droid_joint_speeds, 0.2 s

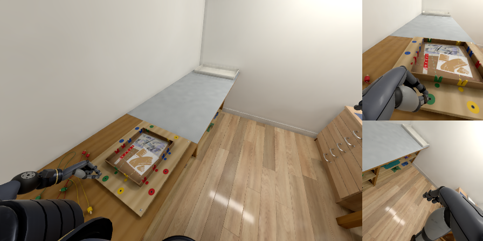R joints -1 128 26 112 113 -65 37, 460 -309 1279, 0 0 -100, 100 0 0, 96, tips 15 -12 123, 21 106 124, 4 106 125, -13 107 122, -28 104 102. L joints 108 133 -133 100 130 -41 -32, 256 508 859, 17 -59 -79, -96 -28 0, 0, tips 14 -41 124, 18 -52 126, 7 -44 68, -10 -41 61, -21 -40 55. Torso joints 722. Base. Head 20 40. Camera 130 29 1443, 72 26 -64, 34 -94 0

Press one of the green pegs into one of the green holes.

[0.01, -0.01, -0.01, 0.00, 0.00, 0.00, -0.01, 0.00, 0.000, 0.000, 0.000, 0.000, 0.000, 0.000, 0.000, 0.000, 0.000, 0.000, 0.000, 0.000, 0.000, 0.000, 0.000, -0.82, -0.13, 0.54, 0.47, -0.48, 0.46, 0.53, 1.00, 0.001, 0.025, 0.001, 0.000, -0.024, 0.006, 0.000, 0.000, 0.010, 0.000, 0.000, 0.010, -0.002, -0.001, 0.011, 0.000, 0.000, 0.000, 0.00, 0.00, 0.00]
